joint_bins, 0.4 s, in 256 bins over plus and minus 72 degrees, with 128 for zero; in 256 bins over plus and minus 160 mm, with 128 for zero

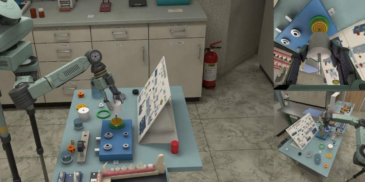R joints 68 103 -69 113 -95 95 -112, 739 -107 163, 42 -17 -89, 37 93 0, 56. Torso joints 612. Base. Camera 1231 -1505 1090, -23 83 -50, 97 24 -3

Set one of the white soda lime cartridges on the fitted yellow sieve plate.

129 123 122 133 122 124 131 107 128 128 128 128
